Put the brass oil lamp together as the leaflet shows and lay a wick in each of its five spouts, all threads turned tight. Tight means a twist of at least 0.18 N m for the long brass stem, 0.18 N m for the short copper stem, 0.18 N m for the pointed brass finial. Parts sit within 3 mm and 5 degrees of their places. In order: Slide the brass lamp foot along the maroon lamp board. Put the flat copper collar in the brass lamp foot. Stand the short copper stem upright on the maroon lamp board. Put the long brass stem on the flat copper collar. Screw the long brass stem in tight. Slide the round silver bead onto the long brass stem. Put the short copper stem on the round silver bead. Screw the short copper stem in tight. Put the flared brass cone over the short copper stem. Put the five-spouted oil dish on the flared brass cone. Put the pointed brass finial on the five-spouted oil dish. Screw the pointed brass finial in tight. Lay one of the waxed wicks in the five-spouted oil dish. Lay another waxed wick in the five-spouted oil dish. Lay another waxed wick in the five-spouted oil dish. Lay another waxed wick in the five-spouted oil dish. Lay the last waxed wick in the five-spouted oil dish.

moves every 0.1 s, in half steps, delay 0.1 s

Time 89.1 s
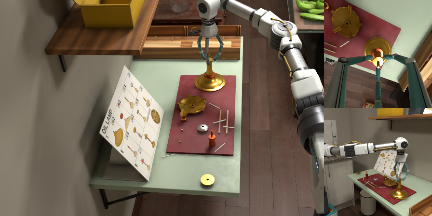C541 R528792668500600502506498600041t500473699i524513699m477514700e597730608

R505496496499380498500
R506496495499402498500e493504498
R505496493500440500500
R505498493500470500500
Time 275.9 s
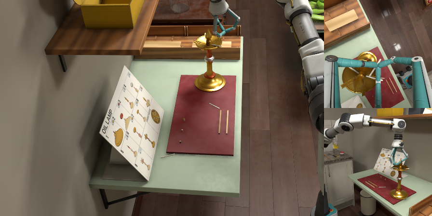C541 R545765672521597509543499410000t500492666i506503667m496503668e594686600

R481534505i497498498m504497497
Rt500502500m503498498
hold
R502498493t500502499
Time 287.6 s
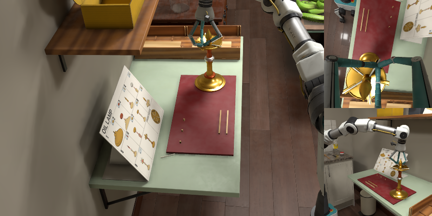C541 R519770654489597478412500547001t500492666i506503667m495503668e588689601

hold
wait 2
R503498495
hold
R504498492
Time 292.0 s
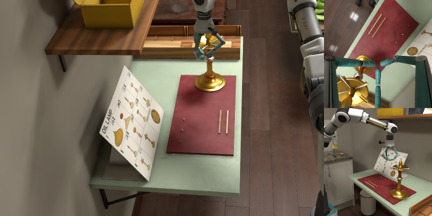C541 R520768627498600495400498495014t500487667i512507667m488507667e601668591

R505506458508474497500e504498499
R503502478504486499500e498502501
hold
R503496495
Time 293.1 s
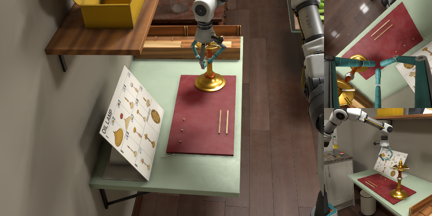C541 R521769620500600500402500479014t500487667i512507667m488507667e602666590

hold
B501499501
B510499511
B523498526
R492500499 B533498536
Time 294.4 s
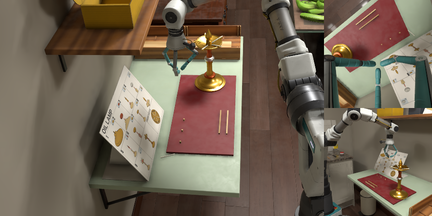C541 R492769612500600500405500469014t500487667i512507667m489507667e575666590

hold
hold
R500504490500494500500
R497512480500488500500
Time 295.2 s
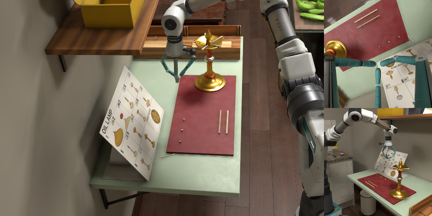C541 R489777603500600500413500450014t500487667i512507667m489507667e572668591

R466588389500426500500
R463592383500422500500
R464594381500420503500
R464594381500420503500
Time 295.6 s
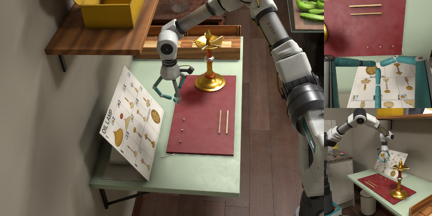C541 R482793584501600500445501417014t500487667i512507667m489507667e559674591

R462594379498420501500
R462594379498420501500
R463592383498420501500
R466590389498426501500
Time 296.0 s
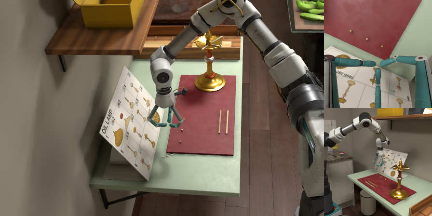C541 R475810564501600501490501401014t500487667i512507667m489507667e542681585

R473584409498440501500
R482580433498456501500
R492562461498474501500
R498544481
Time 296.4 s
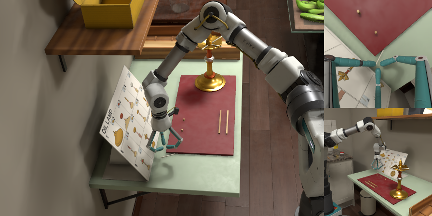C541 R471824551501600501520500402014t500487667i512507667m489507667e528688578

R501524494500496503500
hold
R502500499
hold
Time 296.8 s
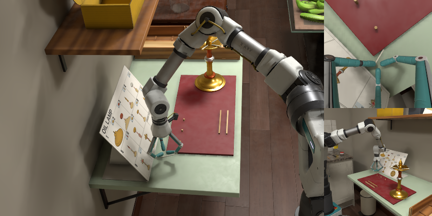C541 R471828550500600500522500403014t500487667i512507667m489507667e527690578

hold
R502504499
R502512499500498500500
R500526500
R498534501498496501500
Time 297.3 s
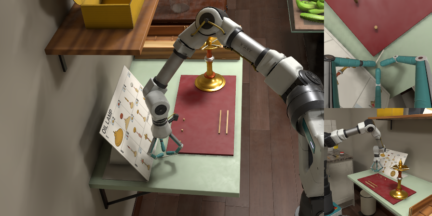C541 R471830550500600500523500403014t500487667i512507667m489507667e526692578

R500532500e493532508
R502524499e496528508
R503512498e497520505
Re498514504
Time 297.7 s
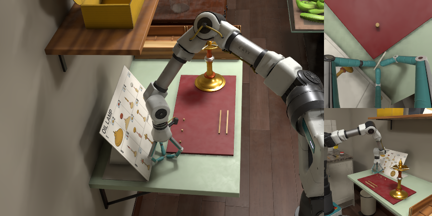C541 R470835551500600500524500403014t500487666i512507667m489507667e525695578

Rt500499501
hold
Rt500499502
Rt500501502i498499501m502499501
Rt500503501i496498500m504498500
Rt500504501i496498500m504497500
Rt500504501i495498500m504497500
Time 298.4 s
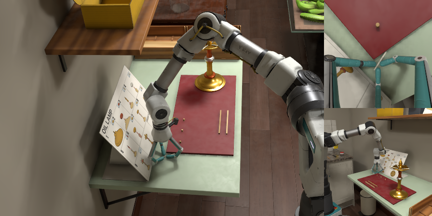C541 R470835551500600500524500403008t500489667i509505667m491506668e525696578

Rt500504501i496498500m504497500
Rt500499501i496497500m504497500
Ri496497500m505497500
Rt500502499i498498498m503498498
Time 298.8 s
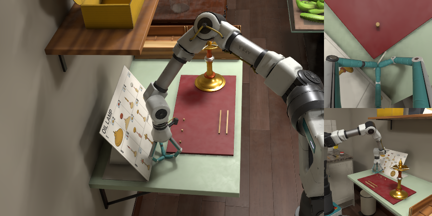C541 R470835551500600499524500403002t500492667i506504668m494503668e525696578

Rt500505498i496497496m504498496
hold
Rm505497497
hold
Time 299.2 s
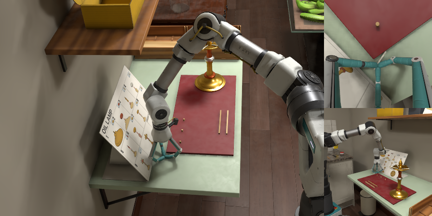C541 R470835551500600499524500403001t500493666i505504667m494504667e525696578

hold
R504492499
R504480499
R505456503
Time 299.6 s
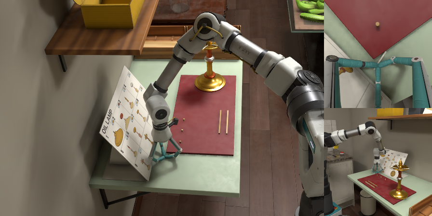C541 R470835551500600499524500403000t500493666i505504667m495503668e525695578

R507432515501502502500
R519414549501506504500
R532406585501510504500
R543402614499512506500e627478583
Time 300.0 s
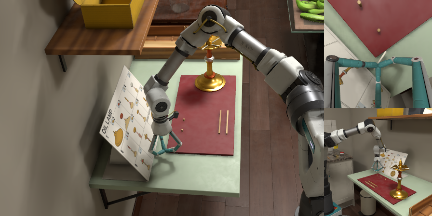C541 R472823556498600500522500402000t500493666i505504667m495503668e536688584

R548402628501514507500e641492584
R549402632501514507500e645502576
R549402632501514507500
R549402632502514506500
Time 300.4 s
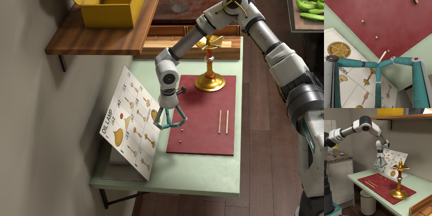C541 R479806578493600500514501401000t500493666i505504667m495503668e562686598

R549402632502514506500
R549400632502514506500
R549400632502514506500
R549400635502514506500
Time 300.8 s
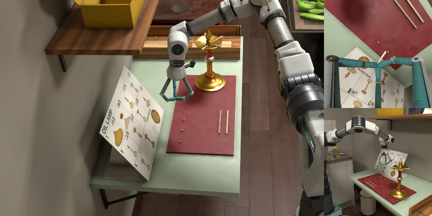C541 R487790601488599500506501400000t500493666i505504667m495503668e582686603

R550402637502514506500
R550406639501514507500
R551412641501516507500
R552422645502516509500
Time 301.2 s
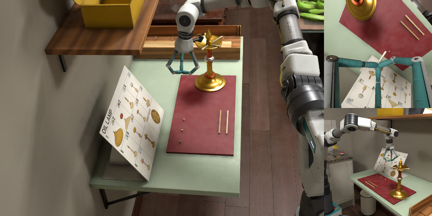C541 R495773626484599501498501400000t500493666i505504667m495503668e594683602

R554434648502516509500
R555454653502514509500
R557474652501514507500
R553504631501512507500
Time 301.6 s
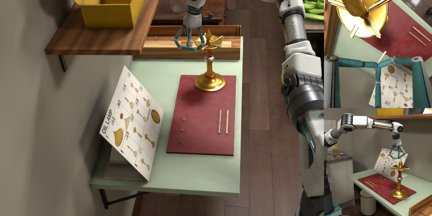C541 R504763652479598503488500401000t500493666i505504667m495504668e597687603

R548526602501510504500
R539540558
R527536524
R515522503
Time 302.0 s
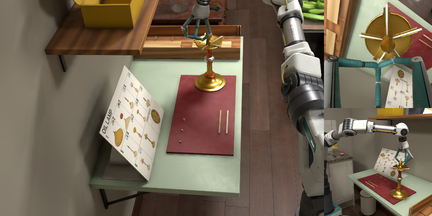C541 R512768669476597503483499401000t500493666i505504667m495504668e597693605

hold
hold
hold
hold
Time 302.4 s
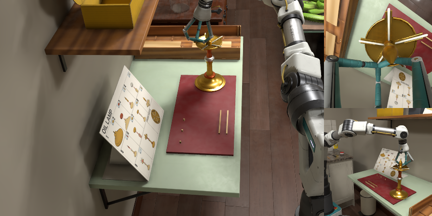C541 R512770670476597504483500401000t500493666i505504667m495504668e597693605

R506500495501498502500
R506504495
R505508496503496500500
R505510496
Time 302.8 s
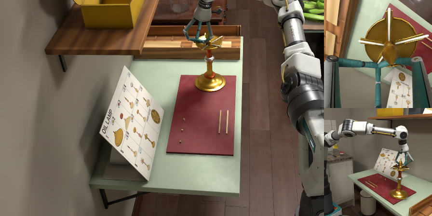C541 R512771670476597504484500401000t500493666i505504667m495504668e598693605

hold
hold
hold
Rt500502499i497498498m503498497
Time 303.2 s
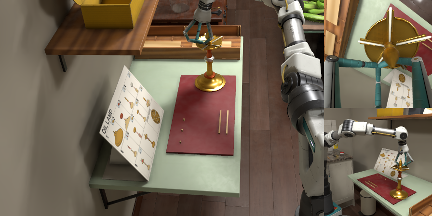C541 R512772670476597505485501401000t500493666i505504667m495504668e598693605

Rt500501499i499499499m501499499
Rt500499500i501500500m499500500
Rt500498500i502501500m499501500
Rt500498500i502501500m498501500
Rt500497500i503501500m498502500
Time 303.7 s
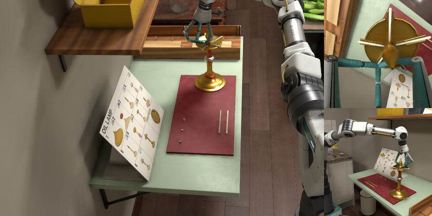C541 R513772670476597505485501401003t500491666i506504667m494504668e598693605

Rt500495501i505503500m494503500
Rt500495501i505502500m494503500
Rt500498501m494503500
hold
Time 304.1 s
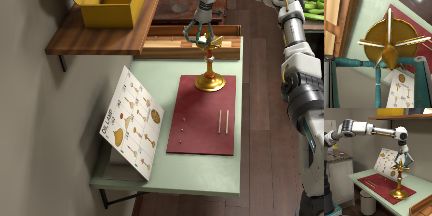C541 R513772669476597505485501401014t500486667i511507667m488507668e598693605

Rt500500501m499500500
Rt500501500i498499500m503498499
Rt500503498i495497498m506496497
Rt500500501i500500501m502499500
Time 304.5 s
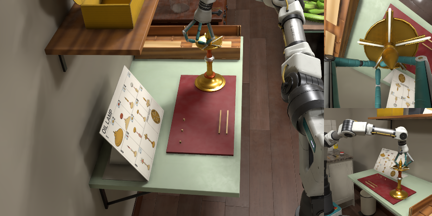C541 R513772669476597505485501401011t500488667i510506667m489506667e598693605

Rt500499501i502501501
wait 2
Rt500499500
R500492497
R500484497
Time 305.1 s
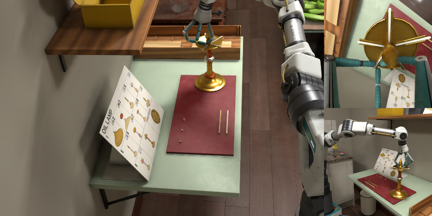C541 R513772669476597505485501401013t500487667i511507668m489506667e598693605

R493470498
R484456500
R477452500
R479460499
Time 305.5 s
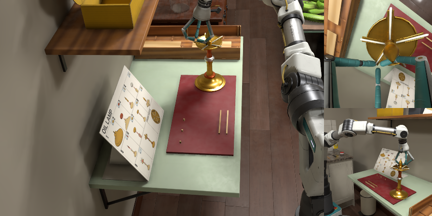C541 R511767670476597505485501401014t500487667i511507668m489506667e595692605

R486474498
hold
hold
hold
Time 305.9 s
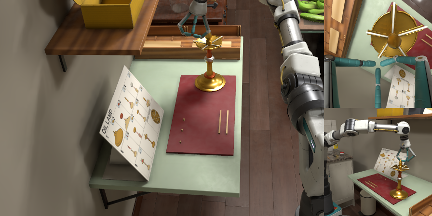C541 R508763670476597505485501401014t500487667i511507668m489506667e592692605

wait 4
R503494495
hold
hold
hold
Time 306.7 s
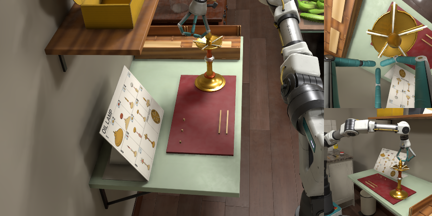C541 R508763670476597505485501401014t500487667i511507668m489506667e593692605

hold
R499486496t500494500i505503500m495503500
R493472491t500489500i510505500m490506500
R484454467499500496500t500484500i514508500m486508500
R477444436498500491500t500483514i515509514m484509514
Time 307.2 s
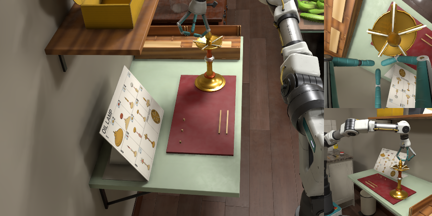C541 R507760670476597504485501401029t500478667i518510668m482510667e591690605

R479444407498498484500t500483529i515509529m484509529
R480448388496500483500t500489526
R482452381495500481500i504502514
R484454380495500481500t500500503
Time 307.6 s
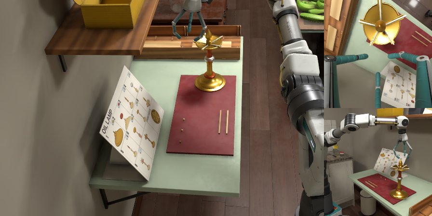C541 R503752654485599503485501401071t500458696i536521696m463521695e589680600

R485456384495498481500
R485460394496498483500
R490468416497500487500
R493476439498500491500
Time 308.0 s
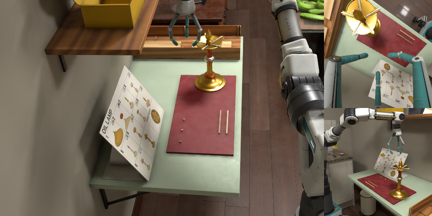C541 R501745635497600501486501401070t500459697i536521697m464521696e585670594

R498486466
hold
R503496495497500500500
hold
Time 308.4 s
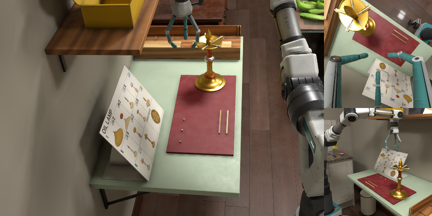C541 R500743629499600501486501401070t500459697i536521697m464521696e584668593

R503498498
R503498498
hold
hold
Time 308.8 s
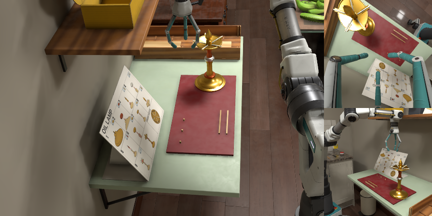C541 R500743629500600500486500401070t500459697i536521697m464521696e584669593

hold
hold
hold
hold
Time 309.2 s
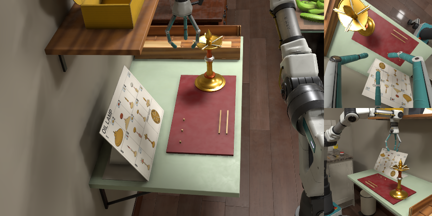C541 R500743629500600500486500401070t500459697i536521697m464521696e584669593

hold
hold
hold
hold
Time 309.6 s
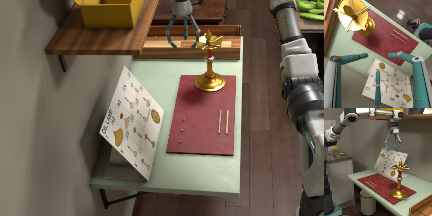C541 R500743629500600500486500401070t500459697i536521697m464521696e584669593

done
